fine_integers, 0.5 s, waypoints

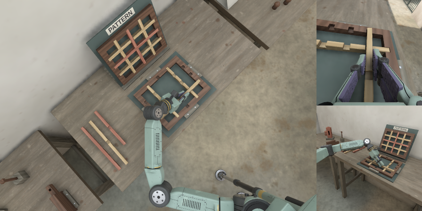R 763 -203 47, -9 -80 -59, -99 -1 17, 15. Base. Camera 655 91 1162, 14 -14 -98, -70 -72 0
76257,-20322,4726,16944,-15359,6781,1498,0,0,0

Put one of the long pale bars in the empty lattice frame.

76152,-20241,4032,16819,-16292,7984,0,-12,12,-2
